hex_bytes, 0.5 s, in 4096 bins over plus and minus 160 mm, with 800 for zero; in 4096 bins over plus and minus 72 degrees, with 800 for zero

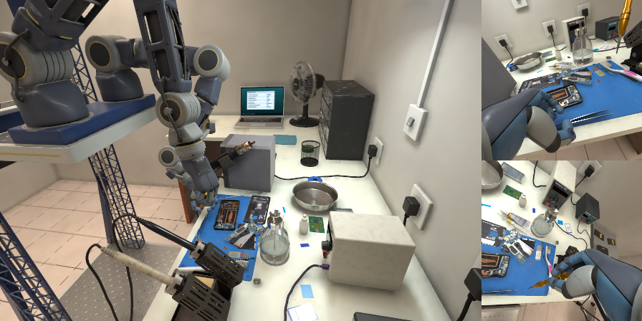R -110 328 466, -26 93 27, 62 38 -69, 0, tips 16 33 103, 21 46 105, 5 45 105, -9 32 50. L -149 485 602, -3 85 -53, -99 -9 -8, 7, tips 15 -25 91, 15 -54 91, 6 -37 63, -9 -34 56. Camera 516, -3 45 89, 100 6 0

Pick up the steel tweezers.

800800800800800800FFF8008008008008008008008008008008008007A07BD8938427CD8A6E87800800800800800800800800800800800800
